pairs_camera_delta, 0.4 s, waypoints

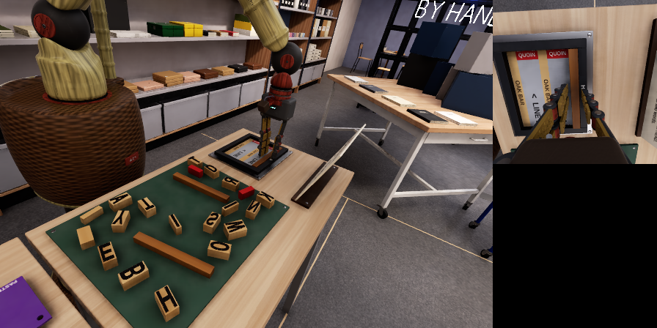R 74 -43 793, -12 84 52, 82 38 -43, 26. Base. Camera 411, 12 -84 -53

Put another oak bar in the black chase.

position x=-7 y=-11 z=-32 rotation rx=-0.8 ry=+3.4 rz=+1.9 grip=+3 | base forward=+0 left=+0 turn_left=+0.0
